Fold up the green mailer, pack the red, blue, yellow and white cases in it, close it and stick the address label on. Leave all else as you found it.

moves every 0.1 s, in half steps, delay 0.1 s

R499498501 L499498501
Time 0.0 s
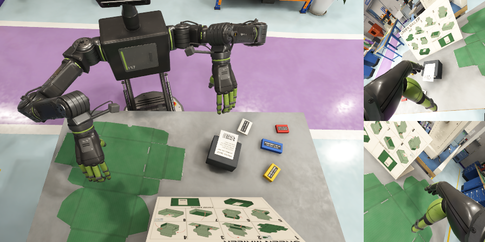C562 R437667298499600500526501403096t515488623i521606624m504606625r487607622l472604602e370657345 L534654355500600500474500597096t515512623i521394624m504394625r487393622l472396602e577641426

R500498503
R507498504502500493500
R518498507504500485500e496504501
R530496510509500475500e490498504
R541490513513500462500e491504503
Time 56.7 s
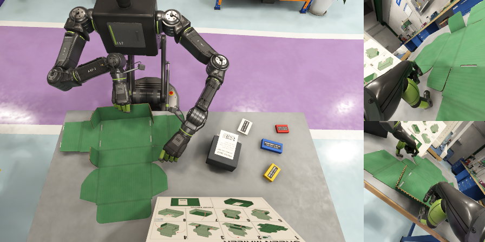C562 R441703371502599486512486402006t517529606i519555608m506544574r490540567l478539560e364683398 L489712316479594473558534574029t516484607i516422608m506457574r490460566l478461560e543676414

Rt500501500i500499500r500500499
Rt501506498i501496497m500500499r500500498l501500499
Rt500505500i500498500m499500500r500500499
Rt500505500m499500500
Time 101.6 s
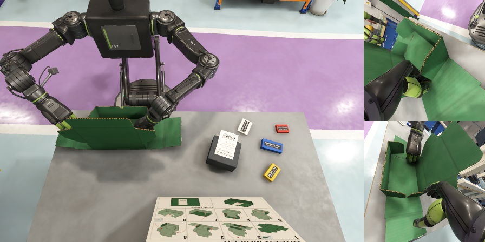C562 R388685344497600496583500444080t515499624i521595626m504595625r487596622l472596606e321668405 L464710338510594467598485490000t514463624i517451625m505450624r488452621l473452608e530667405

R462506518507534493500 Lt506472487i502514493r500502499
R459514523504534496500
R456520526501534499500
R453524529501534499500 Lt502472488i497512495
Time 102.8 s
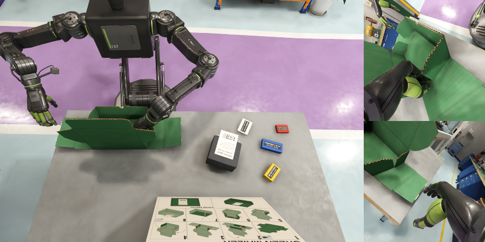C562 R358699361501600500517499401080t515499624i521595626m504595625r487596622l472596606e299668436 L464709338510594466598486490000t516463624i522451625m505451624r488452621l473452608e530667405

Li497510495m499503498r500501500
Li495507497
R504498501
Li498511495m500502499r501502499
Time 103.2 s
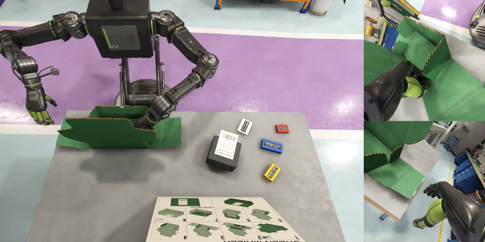C562 R355701363500600500511500401080t515499624i521595626m504595625r487596622l472596606e298668439 L464709338510594466598486490000t516463624i522450625m504451623r487452621l473452608e530667405

R500506500500500500500
R503542503
R510574507500502500500
R527554507500506500500
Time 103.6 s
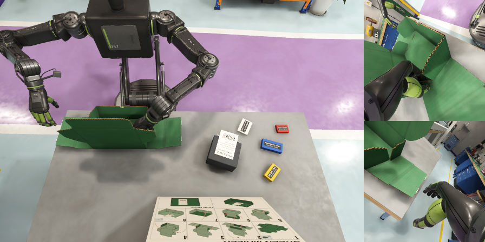C562 R356710364500600500511500401080t515499624i521595626m504595625r487596622l472596606e298669441 L464709338510594466598486490000t516463624i523450625m504451623r488452621l473452608e530666405

R544512508497510500500
R549480508489516500500
R549462511479522498500e517504463 Li497510496m501502499r500501499
R559454512475524500500i502501500e522508448
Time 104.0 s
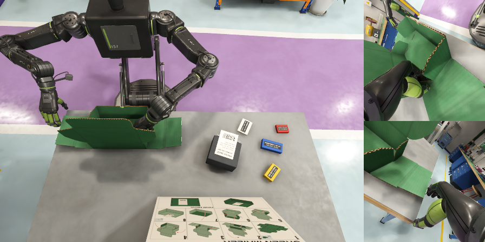C562 R363709365500600493500493400080t515499624i517594626m504595625r487596622l472596606e300671436 L464709338511594466598485490000t516463624i523451625m504451623r488453621l473452608e530666405

R566452511475524502500i505500500
R569458508476524504500 Li498511495
R566462505477524505500
R559470504482522504500i503498500e578510405
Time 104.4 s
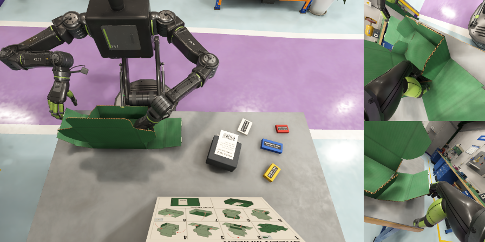C562 R377697366495596471478471407081t515499624i521596625m504595625r487596622l472596606e312676416 L464709338511594467598485490000t515463624i520451625m504450624r488452621l473452608e530667405

R554478504487516504500e566476422 Li500513494
R548482503491512503500i502498501e556420437
R544484502493512501500i501498501e549382450 Li499512495e499508499
R542488503491512503500e563372458 Li497508497r500501500
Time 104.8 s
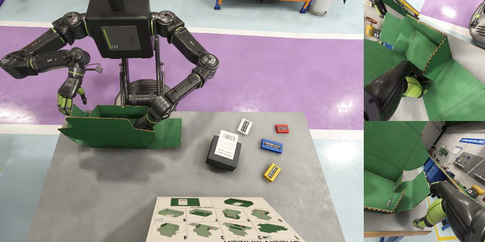C562 R387693366490593464468462413081t515499624i523596625m504595625r487596622l472596606e324661401 L464709338510594466598485490000t517463624i523451625m504450623r488452621l473452608e530667405

R548494506490514504500e587372460 Li496513494m500504498r500502499
R552498505490514504500i500497500e608378468
R554500504489514506500e618398475
R552500502489512506500i499499500e615428483
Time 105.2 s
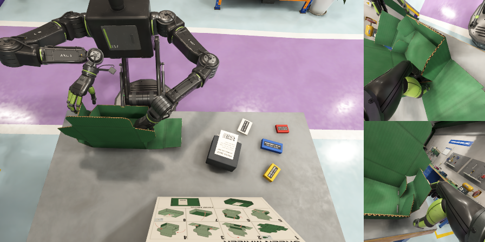C562 R397692367482588456460453421080t515499624i522593625m504595625r487596622l472596606e346636394 L464709338510594467598485490000t514463624i520451625m504450624r487451621l473452608e530666405

R552500499489504506500e598458489
R545502489489492508500e574468498
R530504474490478513500e544462510
R517504466493470513500i500500501e511468514
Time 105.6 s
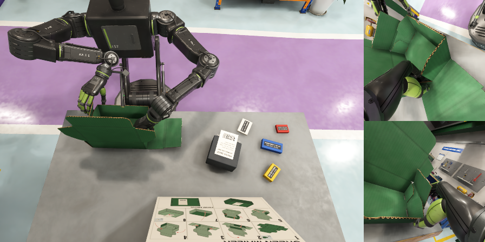C562 R406692365479583449465445425080t515499624i521594625m504595625r487596622l472596606e361629393 L464709338510594467598486489000t514463624i520451625m504451624r487451621l473452608e530666405

R509504475496470510500e489482511
R507504482498470507500i501500500 Lt506472487
R507504485500470508500
R507502487503470509500e459502509
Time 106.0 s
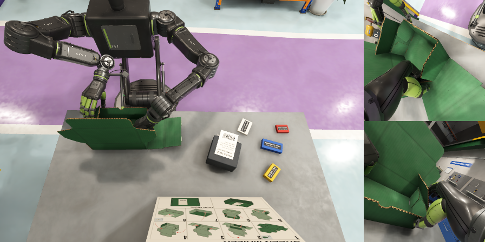C562 R408693359485580443486441421082t515498624i520595626m504595625r487596622l472596606e360624396 L464709338510594467598486490000t515463624i520451625m504451623r487452621l473452608e530666405

R506504492508470509500i502499500e452498513
R506506494514468509500
R507504496514468509500i503499500
R507504499514468509500
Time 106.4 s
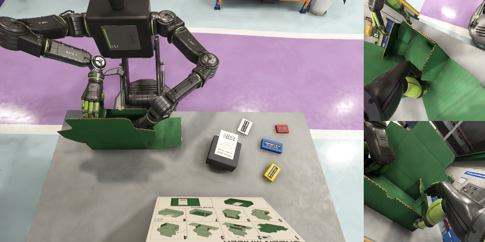C562 R410694357493584447512448416082t515498624i520595625m504595625r487596622l472596606e348622400 L464709338510594467598486490000t515463624i520451625m504451623r487452621l473452608e530666405

R507506499515468510500t500502501e446508519
R506506497517472512500i502498501e450516515
R504508496520478514500t500501500i501498501e467508512 Lm500503498r501501500
R504510496521482519500t500500499e489492511
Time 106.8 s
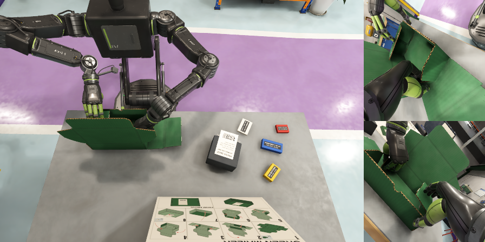C562 R411696357496589456531459414081t515499625i522596625m504595625r487596622l472596606e340624403 L464709338510594467598486490000t515463624i520451625m504451623r487452621l473452608e530666405

R504512496522482520500e504480510
R501510504524482519500t499494500i501502501m500504500r500504500l500503499e503482511
R494504517525482514500t499495500i501503500m501505500e486492514
R490502521523480509500t500496500i500504500m501505500r500505500l500504498e469504517 Lm501502499
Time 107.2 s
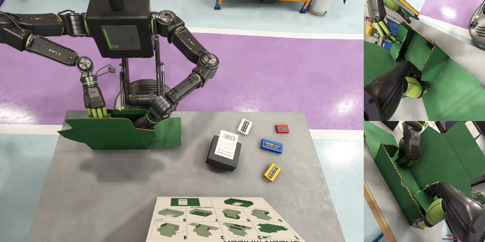C562 R412698358488595470547479414088t515495624i522598626m503598625r487598622l473597606e339621405 L464709338510594467598486490000t515463624i520451625m504451623r488452621l473452608e530666405

R484502513517474503500i500502500m501502500e456518518
R482502501510470499500t500497500i499503500m501502501r500503500l499503498e449526519
R482502496507470496500e452528519
R482504496507470496500t500497500i499502500m501501501r500503500l499503499e456532518
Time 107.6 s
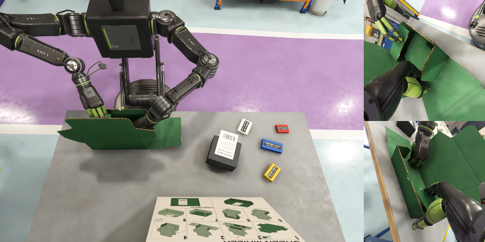C562 R409698361492597479564489424096t515492624i522603625m504605625r487602622l472600605e330624409 L464709338510594467598486490000t515463624i520451625m504451623r488452621l473452608e530666405

R482504496509470497500r500502500e459536515
R485504493509470497500t500503501i499500500m500499500r500499500l500502499e469530511
R489506486510472496500t500502501i500498501m500495500
R490506479510472496500m500494500r500499500
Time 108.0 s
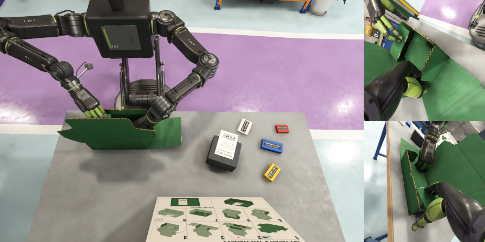C562 R406699360500599483579490440096t515492624i521604625m504607625r487603622l472602603e322630413 L464709338510594467598486490000t515463624i520451625m505451623r488452621l473452608e530666405

R490506476509470497500m500494501 Lt507471488m500503499
R490506476509470497500m500496501
R490506476510472499500
R493508476510472499500t500505500i500497500m499494500r500495500l500496502
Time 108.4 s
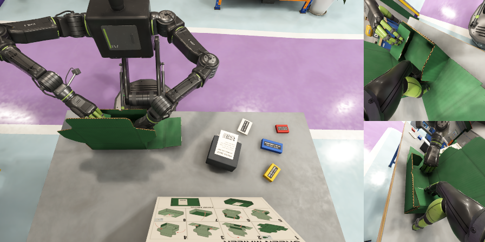C562 R405699355507599491592490461095t515492624i521602626m505601625r487603622l472602604e319640410 L464709338510594467598486490000t515463625i520451625m504451624r488452621l473452608e530666405

R499508473507470496500m499495500
R505508470506470497500t500504500i500496500m499495500r500495500
R506510472506470497500t500502500i500497500m500499500r500497500l500498501
R507508479503476497500t500503500i500499500m500499500r500495500l500497502
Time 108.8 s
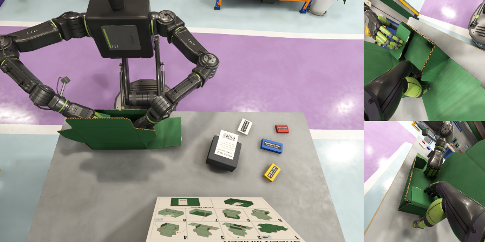C562 R406700350511599497597489480085t515497624i521597626m504597625r487597622l472598606e322647406 L464709338510594467598485490000t515463625i520451625m504451624r488452621l473452608e530666405

R503506489501488499500t500507501i500499500m500498500
Rr500498500
R499502501t500506500i500497500m500496500r500498500l500499501
Rt500504500r500498500
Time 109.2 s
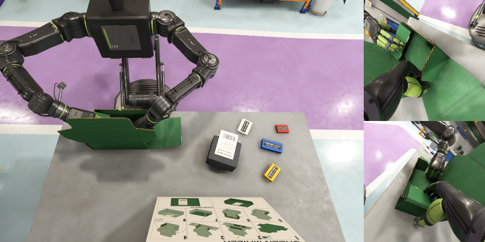C562 R406701348513599499598487488076t515504625i521596626m504596625r488593622l473593608e325651402 L464709338510594467598486490000t515463625i520451625m504451624r488452621l473452608e530666405

Rt500494499i500499499m500498500r500502500l499503499
Rm500499501r500503500
R500500500t500501500i500499501m500498501r500497500l500498501
R501500496501496501500t500509500i500497501m500497500 Lt507471487m500502499r499500500
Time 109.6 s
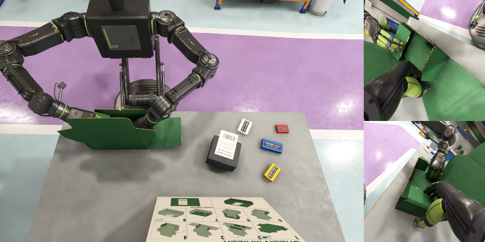C562 R406701348513599499598487488080t515500625i521595625m504596625r488595622l472596607e325651402 L464709338510594467598486490000t515463625i520451625m504451624r488452621l473452608e530666405

R504500493500492500500m500497500e513498490
R507500490500492500500
R506500492500494500500t500504500i500496500m500496500r500497500l500498501
R506502492500494500500t500504500m500496500r500497500l500497501
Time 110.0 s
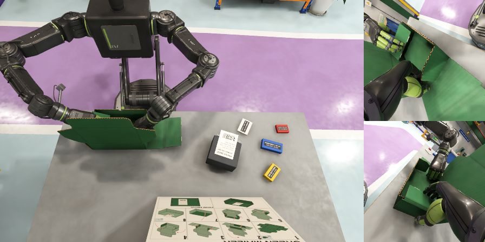C562 R407701346513599500599487493068t515509625i521592626m504593625r488590622l473592608e327651400 L464709338510594467598486490000t515463625i520451625m504451624r487452621l473452608e530666405

R506500492499492501500t500504500i500496500m500496500r500497500l500497501
R506500492501492501500t500504500i500496500m500496500r500497500l500497500
R506500492500494500500t500504500i499496500m500496500r500497500l500497500
R506500492500494500500t500505499r500497500l500498500
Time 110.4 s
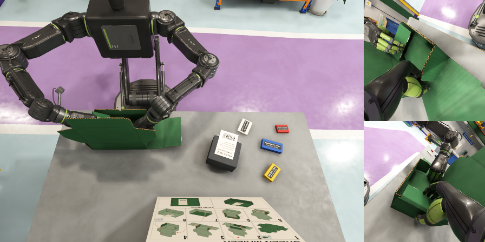C562 R409701345513599501599487498062t516512625i521588626m504589625r488586622l473587609e330652398 L464709338510594467598486490000t515463625i520451625m504451624r487452621l473452608e530666405

R504504493499494501500t499506499l500499500
R501510496500496503500t498507499i500498500r500498500l500498500
R500514497500500506500i500497500m500498500r500498500 Lr501503499
R501518499t498507500i500496500m500497500r500498500l499498500
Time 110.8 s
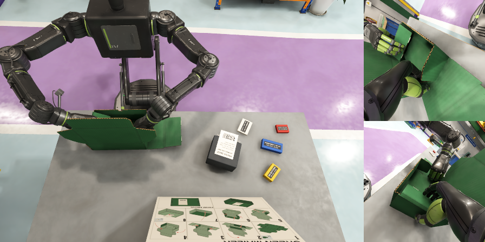C562 R409702344511599501599489502059t516513624i521587626m504587625r488583622l473584609e332653397 L464709338510594467598485490000t515463625i520451625m504451624r487452621l473452608e530666405

R500518500499500504500t499507500r500498500
R499518501500500506500t500508500i500497500m500498500r500498500l500498500
R499518501t501509499i500497500m500498500r500497500l500498500
R499516501501500504500t501509499i500496500m500497500r500499500l500498500
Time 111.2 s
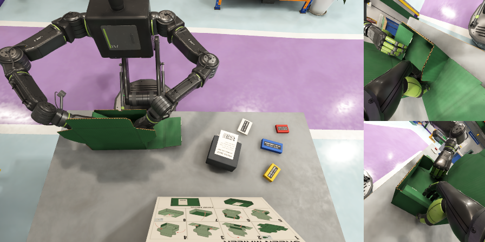C562 R408705343508600501600492501053t514516624i521584626m504585625r488581622l472582609e333653396 L464709338510594467598485490000t515463625i520451625m504451624r487453621l473452608e530666405

R497516503500500506500t501510499i500495500m500497500r500499500l500498500
R497514503500500506500t501510499i500495500m500496500r500498500l500498500
R496514501500500506500t501511499i500494500m500496500l500498500
R496514501500500506500t501512498i500493499m500496499r500497500l500498500
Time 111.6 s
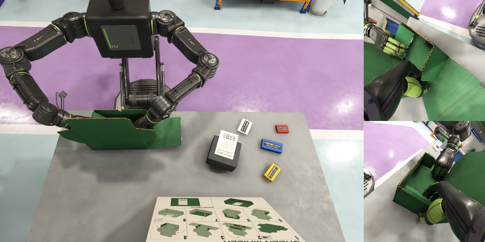C562 R407707343505600500600495501047t515519624i521581625m504582625r488580622l473580609e333653396 L464709338510594467598485490000t515463625i520451625m504451624r487453621l473452608e530666405

R496514501500500506500t501513498i500492499m500495500r500497500l500498500
R493512501500500506500t501514497i500492499r500497500l500498500
R493510501501500507500t502514497i500491499m500494499r500496500
R493510501501500507500t502515497i500490499 Lt508471487r500501500
